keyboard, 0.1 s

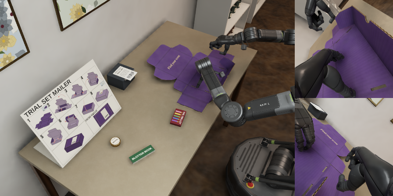R 407 1011 1339, -33 93 13, -90 -36 27, 26, tips 16 19 107, 16 76 109, 6 44 73, -10 40 65, -21 39 59. L 304 1074 1166, -14 99 9, -40 3 -92, 96, tips 15 12 122, 21 -101 125, 4 -106 125, -13 -107 122, -28 -104 102. Base. Camera 1089, 0 73 69, 100 0 0

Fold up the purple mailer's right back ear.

R> a4 f1 w4 q6 l1 thumb 0 -4 1 index -1 3 1 middle 0 0 1 ring 0 0 1 little 0 0 1 L> x10
